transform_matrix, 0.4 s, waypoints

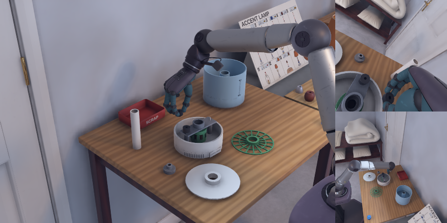R 614 84 116, -1 0 -100, 22 98 -1, 16, tips 14 31 124, 24 61 125, 5 63 125, -10 43 56, -22 42 51. Base. Camera -273 967 867, 63 -59 -52, -69 -72 -2
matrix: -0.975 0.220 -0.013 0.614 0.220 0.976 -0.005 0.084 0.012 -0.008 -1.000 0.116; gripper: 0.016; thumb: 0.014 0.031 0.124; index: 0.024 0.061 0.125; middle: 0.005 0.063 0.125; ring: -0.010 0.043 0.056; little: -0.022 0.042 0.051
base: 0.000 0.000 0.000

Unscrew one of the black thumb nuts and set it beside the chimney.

matrix: -0.471 0.882 -0.005 0.657 0.882 0.471 0.000 0.130 0.003 -0.004 -1.000 0.066; gripper: 0.001; thumb: 0.016 0.050 0.117; index: 0.022 0.051 0.122; middle: 0.005 0.053 0.121; ring: -0.011 0.042 0.056; little: -0.021 0.041 0.051
